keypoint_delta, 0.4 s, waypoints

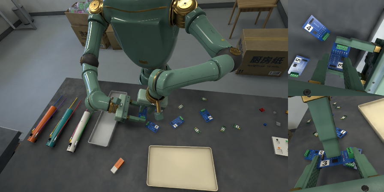R -103 595 334, 88 47 -9, -11 2 -99, 59. L -88 568 331, -40 91 6, -91 -40 8, 28. Camera 664, -14 80 58, 99 17 0

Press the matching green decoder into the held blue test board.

R500500500499500490501500510 L627500479539523476540505515
